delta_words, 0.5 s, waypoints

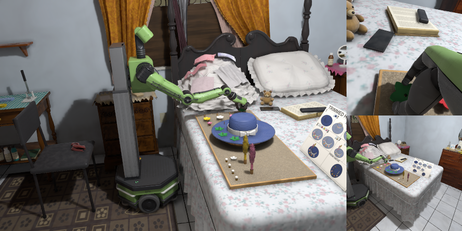R 459 820 2165, 14 93 35, 97 -5 -25, 20, tips 15 21 124, 15 69 126, 7 43 69, -10 41 61. Base. Camera 872, -3 36 93, 100 7 0

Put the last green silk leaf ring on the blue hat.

R left 41 up 46 near 78 cw 9 close 15t500503500i500495499m500500500r500500499 B500500500
